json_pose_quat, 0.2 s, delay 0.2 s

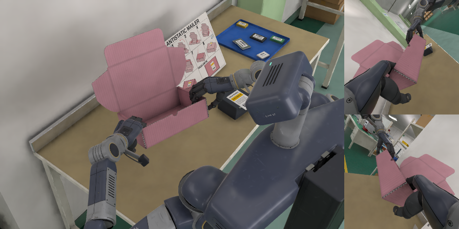R 451 -142 286, 30 35 -89, 51 73 45, 49, tips 15 14 124, 21 79 125, 4 77 125, -12 86 122, -29 78 110. L 461 141 286, 28 -35 -89, -40 80 -44, 60, tips 15 -9 125, 21 -85 125, 3 -83 125, -12 -93 121, -30 -83 111. Base. Camera -273 619 1241, 55 -47 -69, -64 -76 1
{"right": {"position": [0.451, -0.142, 0.286], "rotation": [0.092, 0.299, 0.925, 0.216], "gripper": 0.049, "thumb": [0.015, 0.014, 0.124], "index": [0.021, 0.079, 0.125], "middle": [0.004, 0.077, 0.125], "ring": [-0.012, 0.086, 0.122], "little": [-0.029, 0.078, 0.110]}, "left": {"position": [0.461, 0.141, 0.286], "rotation": [0.097, -0.233, 0.945, -0.210], "gripper": 0.060, "thumb": [0.015, -0.009, 0.125], "index": [0.021, -0.085, 0.125], "middle": [0.003, -0.083, 0.125], "ring": [-0.012, -0.093, 0.121], "little": [-0.030, -0.083, 0.111]}, "base": [0.000, 0.000, 0.000]}

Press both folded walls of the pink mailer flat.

{"right": {"position": [0.453, -0.154, 0.260], "rotation": [0.113, 0.314, 0.918, 0.213], "gripper": 0.048, "middle": [0.004, 0.075, 0.124], "ring": [-0.013, 0.050, 0.113], "little": [-0.026, 0.091, 0.108]}, "left": {"position": [0.465, 0.152, 0.261], "rotation": [0.119, -0.250, 0.937, -0.212], "gripper": 0.059, "index": [0.022, -0.085, 0.125], "middle": [0.004, -0.081, 0.124], "ring": [-0.014, -0.056, 0.114], "little": [-0.026, -0.096, 0.106]}}
